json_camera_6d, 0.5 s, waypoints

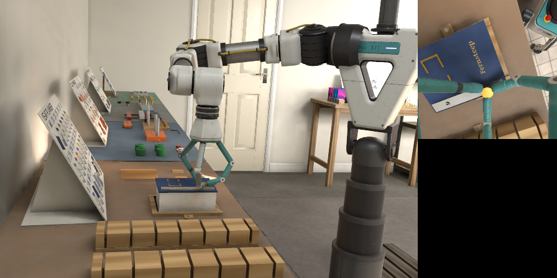R -17 144 1175, -6 98 19, 75 17 -64, 16, tips 0 -15 167, 12 8 167, -12 7 167. Base. Camera 1222, 6 -98 -19
{"arm": {"position": [-0.017, 0.144, 1.175], "rotation": [0.657, -0.107, 0.746, 0.752, 0.170, -0.637], "gripper": 0.016, "thumb": [0.000, -0.015, 0.167], "index": [0.012, 0.008, 0.167], "middle": [-0.012, 0.007, 0.167]}, "base": [0.000, 0.000, 0.000]}

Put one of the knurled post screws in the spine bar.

{"arm": {"position": [-0.017, 0.145, 1.175], "rotation": [0.620, -0.117, 0.776, 0.783, 0.164, -0.600], "gripper": 0.025, "thumb": [0.000, -0.019, 0.167], "index": [0.016, 0.010, 0.167], "middle": [-0.016, 0.009, 0.168]}, "base": [0.000, 0.000, 0.000]}
